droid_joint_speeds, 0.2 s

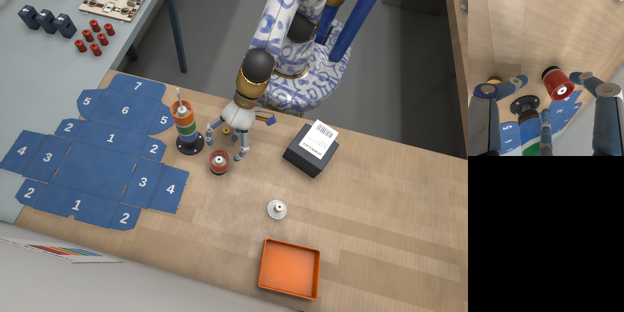R joints 14 9 13 126 -12 19 14, 511 -23 70, 43 -5 -90, 90 -7 43, 79, tips 0 -41 146, 44 25 146, -44 26 147. Torso joints 415. Base. Camera 797 107 718, -37 -14 -92, -46 88 5

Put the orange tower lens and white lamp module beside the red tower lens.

[0.12, -0.61, 0.03, 0.16, 0.36, 0.41, -0.20, 0.44, 0.000, 0.000, 0.000, 0.000, 0.000, 0.000, 0.000, 0.000, 0.000, 0.000, 0.000, 0.000, 0.00]
